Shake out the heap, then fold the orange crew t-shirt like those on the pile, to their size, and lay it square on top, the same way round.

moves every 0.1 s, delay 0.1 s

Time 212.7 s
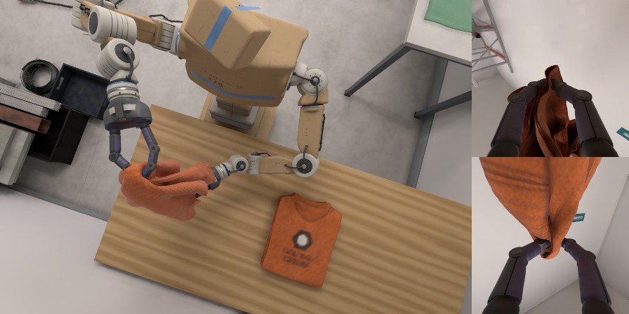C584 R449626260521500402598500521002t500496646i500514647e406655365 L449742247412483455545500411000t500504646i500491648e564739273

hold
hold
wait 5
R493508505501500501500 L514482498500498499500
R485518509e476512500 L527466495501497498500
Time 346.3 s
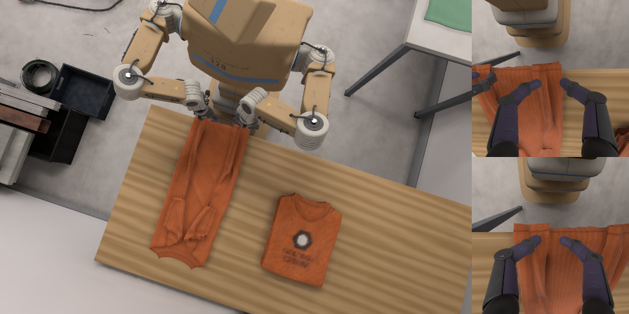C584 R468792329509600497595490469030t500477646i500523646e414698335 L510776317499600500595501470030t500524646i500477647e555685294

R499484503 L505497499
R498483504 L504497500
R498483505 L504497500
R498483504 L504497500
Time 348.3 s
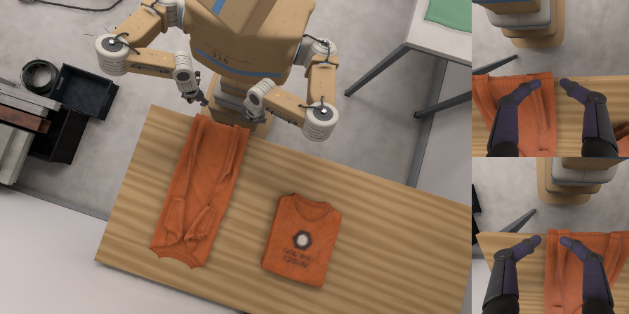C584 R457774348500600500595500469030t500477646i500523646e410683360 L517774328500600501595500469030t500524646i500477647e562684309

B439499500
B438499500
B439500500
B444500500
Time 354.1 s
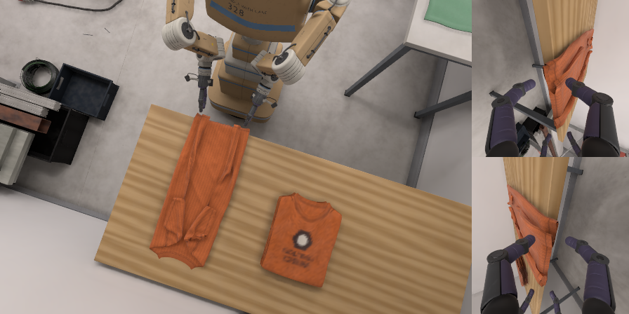C584 R459796343488550414507587550050t500466646i500533646e449714385 L512796327459550424476413456050t500534646i500467647e544714355

R500505500t500492500i500508500e494502500 L500504499t500508500i500492500e507501495
R499510497e489504501 L499510496e512503492
R498512495e490502501 L498512494e512502493
R498511495500500500500e494500501 L498511495e507499496
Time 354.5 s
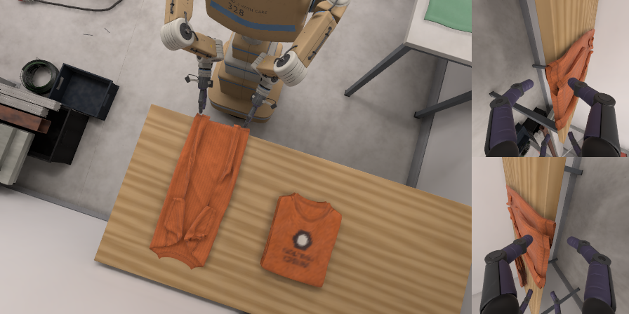C584 R459799342488550414507587549063t500460646i500539646e445715386 L512799325460550423477413456063t500540646i500461647e548716353

R498505493e497493500 L497505493e505492497
R497500490e492489501 L497500490e507488497
R497497488e486489502 L496497489e511488494
R497497487e484492503 L495497489e513491493
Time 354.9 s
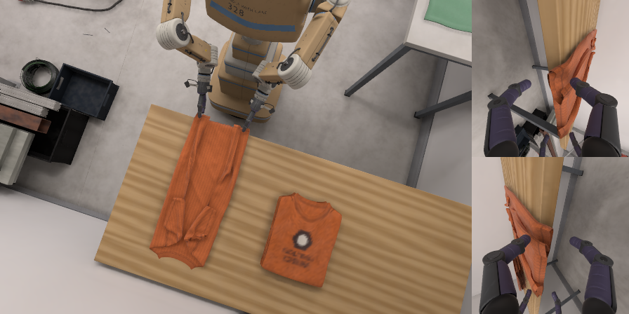C584 R457802337487550414507587549065t500459646i500541646e441714386 L510802320460550423477413456065t500541646i500459647e552714351

R497497486e485494503 L495497488e514493493
R497496488e489495503 L496497488e512494495
R498496493e495495502 L498497493
hold
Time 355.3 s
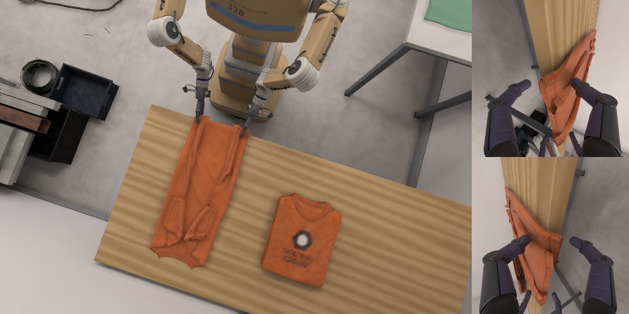C584 R455801331487550414507587549065t500459646i500541646e435712388 L508801314460550423477413456065t500541646i500459647e557712348

hold
hold
Rt500505500i500495500 L501498502t500495500i500505500e502500499
R501498502e495503501 Le506501498
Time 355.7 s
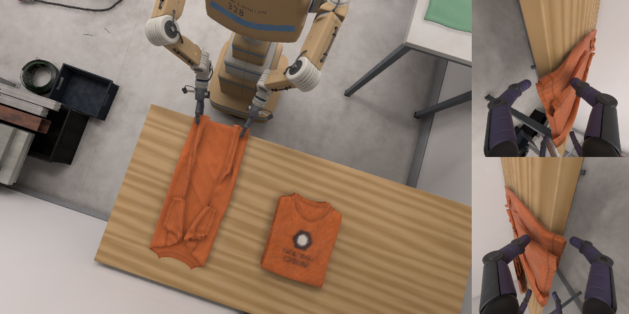C584 R455801331488550414507587550065t500459646i500541646e435712388 L508801314459550423476413456065t500541646i500459647e557712348

R501498503t500505500i500495500e492504503 L501498503t500495500i500505500
R501498503t500505500i500495500e493504502 L500498504t500495500i500505500e506503498
R501498503t500505500i500495500e495503501 L501498503t500495500i500505500e507502497
R502498503t500505500i500495500e495503501 L501498503t500495500i500505500e506502498
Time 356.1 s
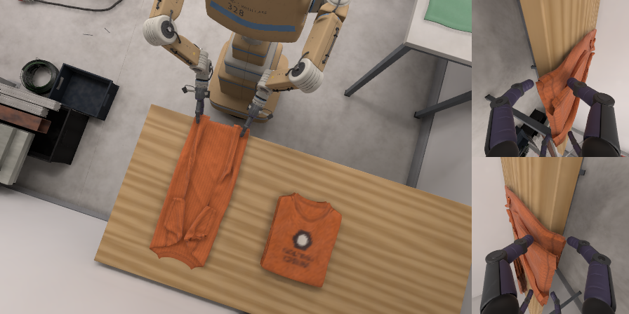C584 R455801332488550414507587550052t500465646i500534646e431713389 L508801315460550423476413456052t500534646i500466647e560714347

Rt500505500i500495500e495503502 L501498503t500494500i500505500e505502498
R501498503t500505500i500495500 L501498503t500494500i500505500e504502498
R501498503t500505500i500495500 L500498503t500494500i500505500e502501498
R501497503t500505500i500495500 L501497503t500494500i500505500
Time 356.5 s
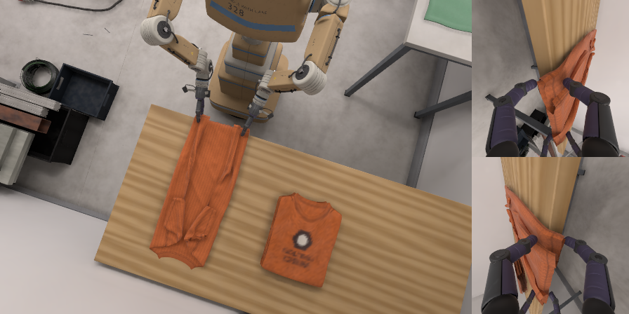C584 R456801333488550414507587550040t500472646i500529647e429715389 L509801316459550424476413456039t500527646i500471647e563715346

Rt500505500i500495500 Lt500494500i500505500
R501498503t500505500i500495500 L501498503t500494500i500505500
R501498503t500505500i500495500 L500498503t500494500i500505500
Rt500505500i500495500 L501498503t500494500i500505500
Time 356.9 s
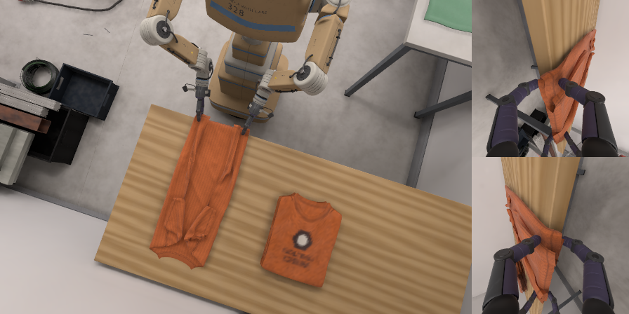C584 R456801333488550414507587550028t500478646i500523647e429715389 L509800316459550423476413456026t500520646i500477647e563715346

R501497502t500505500i500495500 L501498503t500494500i500505500
R502497503t500505500i500495500 L501498503t500494499i500505500
Rt500505500i500495500 L501498503t500493499i500505500
R501498503t500505500i500495500 L501498503t500493499i500506500
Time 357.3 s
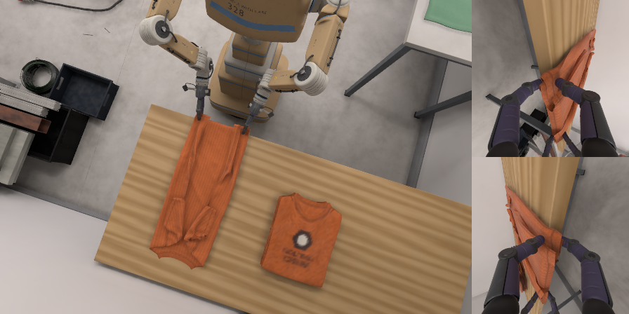C584 R456800334488550414507587550017t500484646i500517647e428715390 L509800317459550423477413456016t500515647i500482647e564715346

R501498503t500505500i500495500 L501498503t500493499i500506500
R502498503t500506500i500495500 L501498503t500499499i500506500
Rt500506499i500495500 L501499503t500499499i500506500
R501499503t500507499i500495500 L501499503i500507499
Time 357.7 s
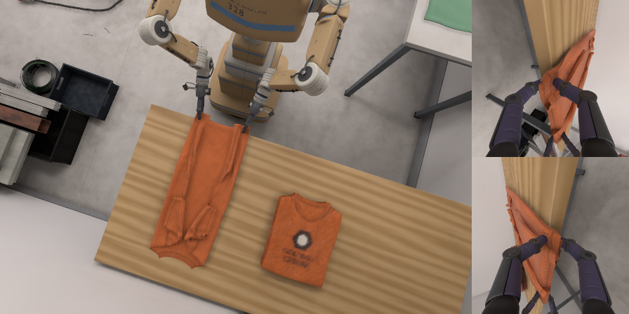C584 R457800334488550414507587549008t500488647i500512647e427715390 L509800318459550423477413456008t500513647i500488647e565716345

Rt500502499i500494500 L500498502i500507499
Ri500493499 Li500507499
Ri500492499 Li500506499
Ri500492499 Li500507499
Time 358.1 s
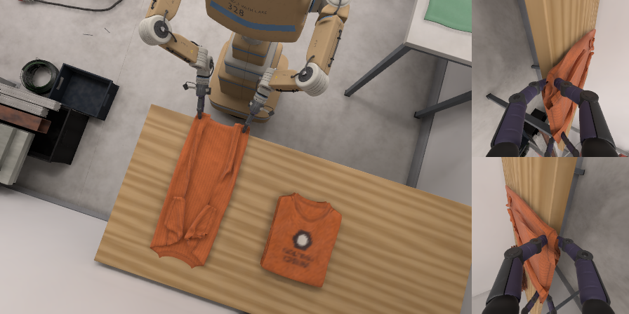C584 R457800335488550414507587550005t500488647i500509648e427716390 L509800318459550423477413456004t500514647i500493647e565716345

Ri500492499 Lt500493497i500508496
Rt500509497i500489495 Lt500484493i500520489
Rt500518492i500477487 Lt500475488i500531480
Rt500527486i500467477 Lt500473486i500534477
Rt500528485i500465475
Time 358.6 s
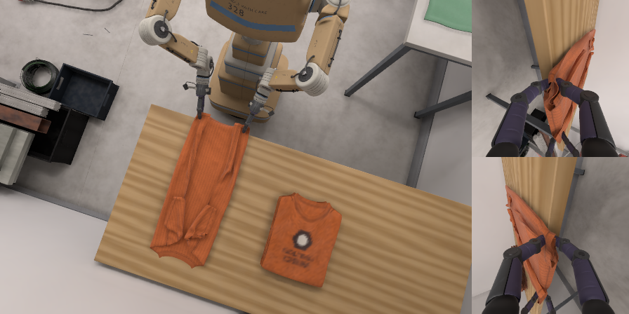C584 R457800335488550414507587549001t500488647i500505648e427716390 L509799318459550423477413456001t500513647i500495647e565716345

hold
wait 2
R501490503502500500500 L501490503502500499500
R501481504504500500500 L501481505504500498500
R502477505504500500500i500465476 L501477505504500498500i500533478
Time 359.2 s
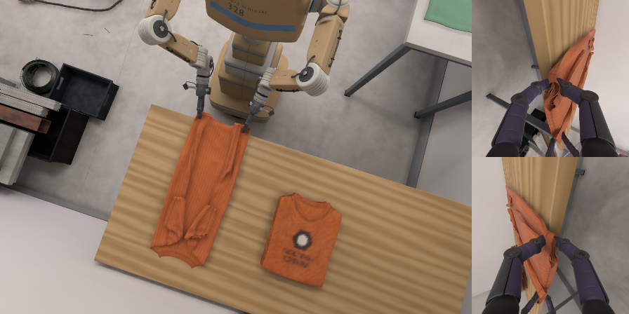C584 R457797335488552415507586551000t500489647i500505648e423715392 L510797318460552424476414454001t500513647i500496646e569716344

R502476505504500500500 L502476504503500498500
R502475504504501499500 L502475504503500498500
R501475504503501500500 L501475505503500498500
R501472504503500500500e503484499 L501472504503499498500e499481501
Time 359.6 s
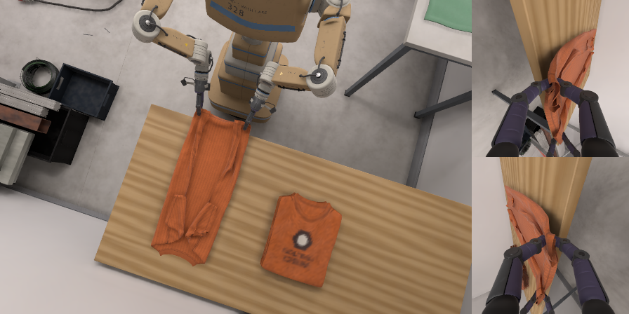C584 R457788337489557419508582556000t500489647i500505648e419715394 L510788320461557428473418450001t500513647i500496646e573713343

R501469504503500500500e508467497 L501470504503499498500e495471503
R502468504503501500500e512457499 L501469505503500498500e493461506
R502467504504501500500e512452503 L501467505503500498500e495454509
R502469505504500500500e507456508 L502468504503499498500e501461509
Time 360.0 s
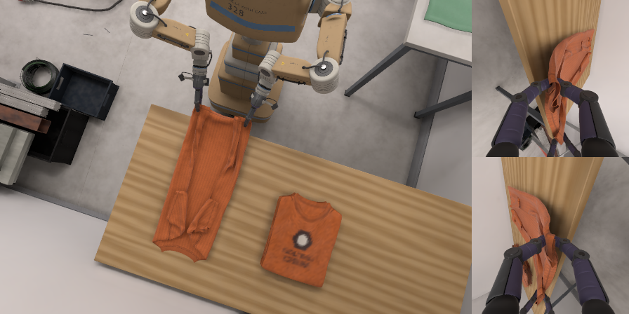C584 R457775338489561421508580560000t500489647i500505648e423698394 L511775321462561430471421446001t500513647i500496647e571697346

R502468504504500500500e502463511 L501468504503499498500e505464510
R501468504504500500500e501465514 L501469504504500498500e508465512
R501467504504500499500e499466516 L501467504504500498500e511468513
R502468504504500499500 L501468504503500498500
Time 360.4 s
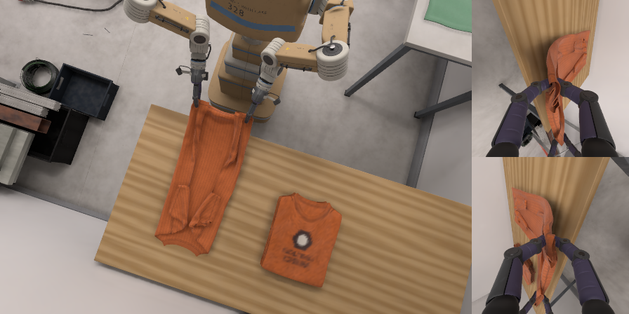C584 R457762340489565425509576564000t500489647i500505648e424682400 L511762322464565433470424442001t500513647i500495647e574682351

R502468503504500500500 L501468504503500498500
R501469503504501500500 L501469503503500499500
R501469503503501500500 L501469502503500499500
R501469503503500500500 L501469502502500499500
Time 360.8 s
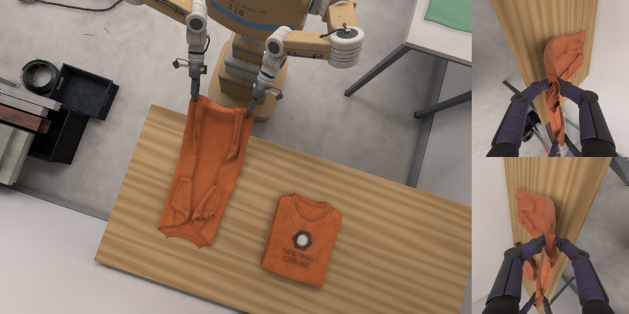C584 R458749341489569428510572568000t500489647i500506648e422673406 L512749324466569436468428439001t500513647i500495647e580674355

R501468502 L501468502502500498500
R501467502502500499500 L500467503502500498500
R501469503503500499500e499485515 L500468503502500499500e508484512
R500469503e504480518 L501469502502500499500e507480517
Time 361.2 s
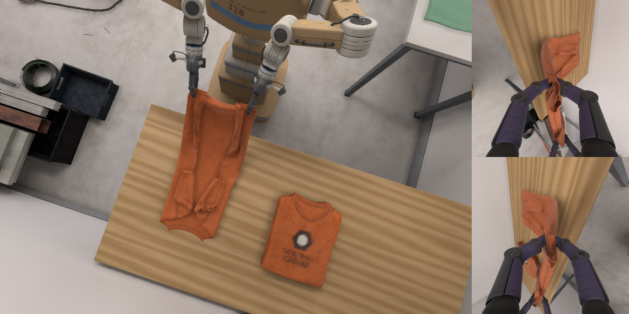C584 R458736341490572431510570571000t500489647i500506648e421667413 L512736324467572439466430437001t500513647i500495647e584667360

R501468502502500500500e506480518 L501468502502500499500e507481518
R501468502503500500500 L501468503502500499500e505486515
R501470502 L501470502502500499500
R501481502501500500500 L501481501
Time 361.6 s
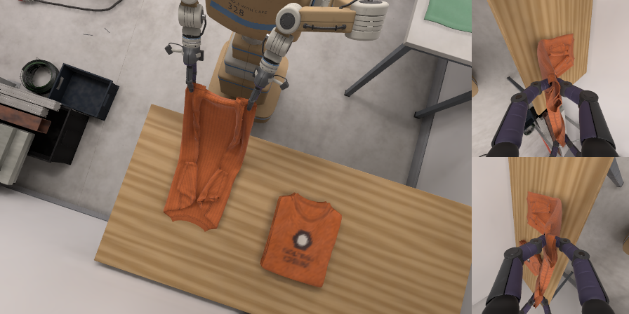C584 R459723342490574434510567573000t500489647i500506648e423660420 L512723325468574441465433435001t500513647i500495647e586660367

L500493501
L500498501
R500499501
hold
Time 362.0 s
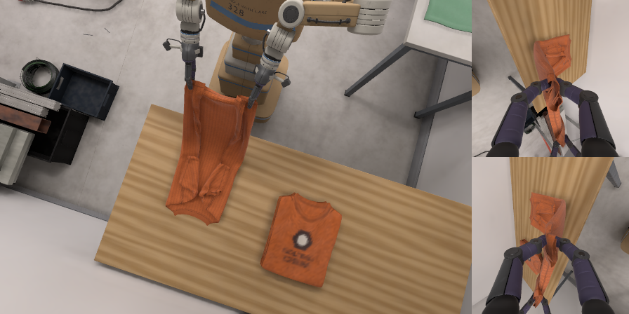C584 R459720342490575434510567574000t500489647i500506648e424659420 L512720325469575441465433434001t500513647i500495647e586659367

hold
R500498501
R500498500
hold
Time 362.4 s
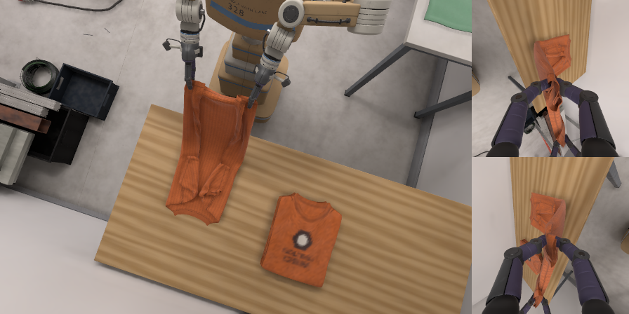C584 R458720342490574434510567574000t500489647i500506648e424659420 L512720325469575441465433434001t500513647i500495647e586659367

hold
L500498501
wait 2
L501499501
R501499502501500500500 L501500502
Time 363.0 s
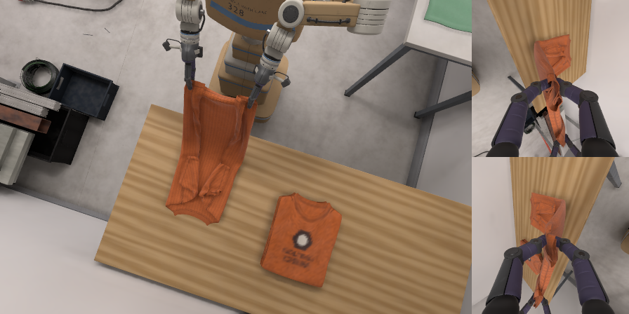C584 R458720342490574434510567574000t500489647i500506648e424659420 L512720325469575441465433434001t500513647i500495647e586659367

R503503508505500499500 L503503508505500498500
R505508516510500498500 L505507515510500495500
R506510519513500498500 L506510519512500493500e493497503
R506511520514500498500e507497499 L506511520512500493500e492494506
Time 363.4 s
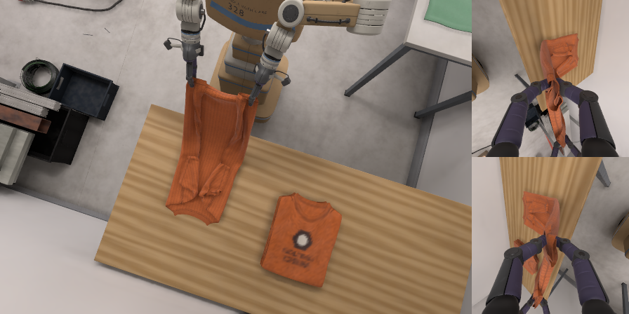C584 R460724347492582444512557581000t500489647i500506648e424659420 L514724330473582450461443427001t500513647i500495647e585659368

R507511520514500498500e509495501 L506511520512500493500e492496504
R507511520514500498500e508497498 L506511519513500493500e492500500
R506511519515500498500 L506511518513499493500
R506511518514500498500 L506511518512500494500i500534477
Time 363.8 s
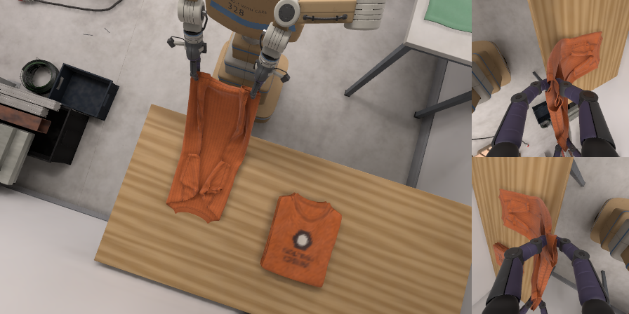C584 R463729356495592462513538591000t500489647i500506648e427658419 L516729338482592466457462418001t500512647i500495647e582658369

R504506513509500499500 L504506513508500496500
R502501506 L502501506
hold
hold
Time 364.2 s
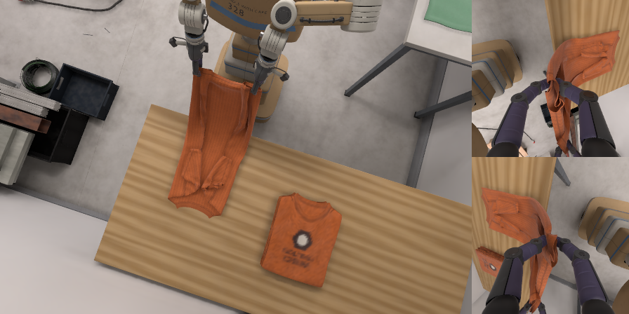C584 R464731359496595469513531594000t500490646i500506648e428658418 L517731341486595473456469416001t500512646i500495647e581658368

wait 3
R501500501
hold
R500499501
hold
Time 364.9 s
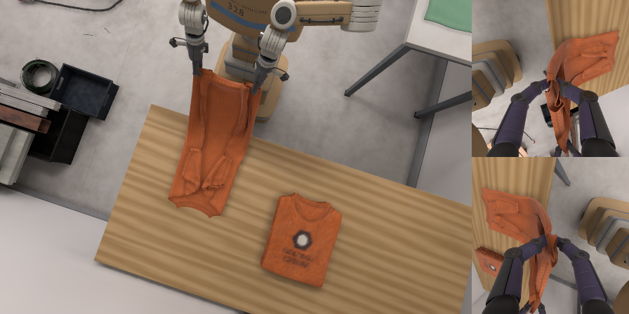C584 R464732359496595469513531594000t500490646i500506648e428658418 L517731341486595473456469416001t500512646i500495647e581658368

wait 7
B502500500
B506500500
B512500500
B519500500
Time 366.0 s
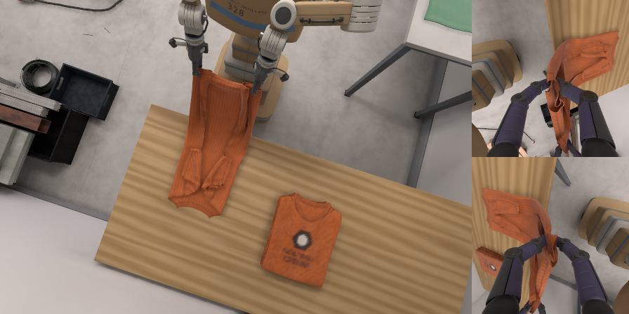C584 R463731357495595469513531594000t500490646i500506648e427658415 L517731340486595472456469416001t500512646i500495647e580658366

B525500500
B529500500
B534500500
B538500500
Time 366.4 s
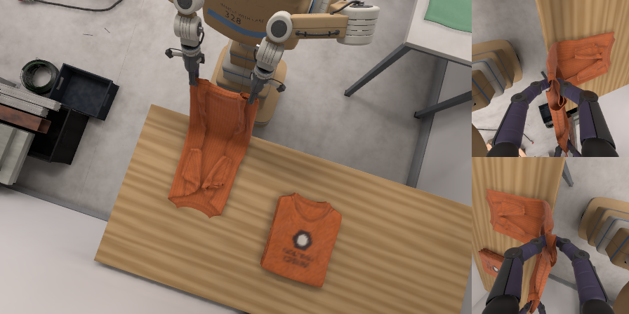C584 R460732346495595469513531594000t500490646i500506648e423658404 L513731329486595473456469416001t500512646i500495647e576658354

B540500500
B543500500
B545500500
B547500500
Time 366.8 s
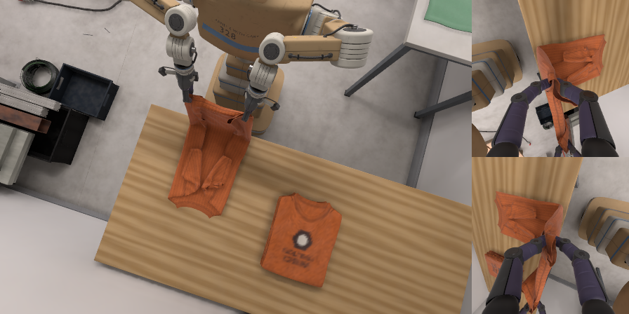C584 R454732330496595469513531594000t500490646i500506648e418658387 L508731312486595473456469416001t500512646i500495647e571658337

B548500500
B545500500
B545500499
B542500499
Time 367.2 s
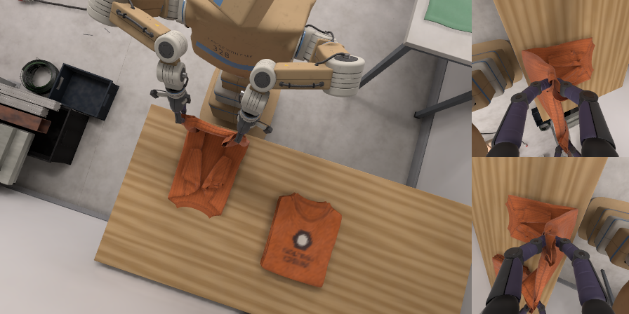C584 R448732310496595469513531594000t500490646i500506648e412658368 L502731293486595473456469416001t500512646i500495647e565658318

B540501500
B536501500
B532500500
B527500500
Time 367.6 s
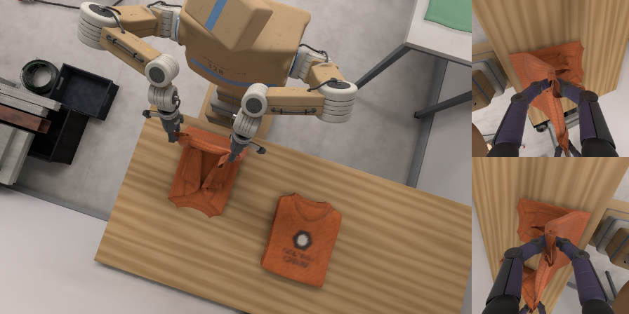C584 R443732295495595469514531594000t500490646i500506648e407658353 L497731277486595473456469416001t500512646i500495647e560658303

B522500500
B516500500
B511500500
hold
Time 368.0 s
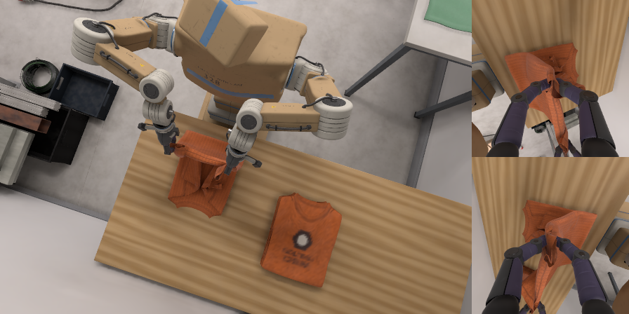C584 R441732287495595469514531594000t500490646i500506648e405658346 L494731269486595473456469416001t500512646i500495647e558658296

hold
hold
hold
hold
